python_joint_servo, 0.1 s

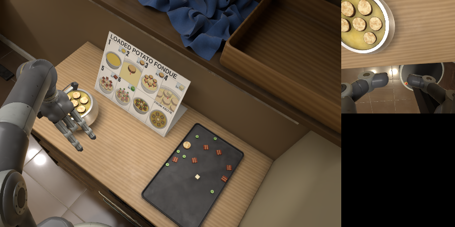R joints -58 14 2 100 -25 79 117, 325 428 996, 2 -3 -100, 18 -98 4, 32, tips 0 -29 158, 30 122 160, 0 26 160, -30 124 157. Torso joints 648. Base. Camera 285 -141 1923, 36 35 -87, 79 -61 8
arm.servo_j([-1.008, 0.250, 0.029, 1.746, -0.434, 1.379, 2.048])
arm.gripper.move(0.032)
arm.move_thumb(0.000, -0.029, 0.158)
arm.move_index(0.030, 0.122, 0.160)
arm.move_middle(0.000, 0.026, 0.160)
arm.move_ring(-0.030, 0.124, 0.157)
torso.move(0.648)
base.move(0.000, 0.000, 0.000)

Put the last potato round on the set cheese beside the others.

arm.servo_j([-0.984, 0.113, -0.016, 1.864, -0.422, 1.418, 2.215])
arm.move_thumb(0.000, -0.030, 0.158)
arm.move_index(0.030, 0.126, 0.156)
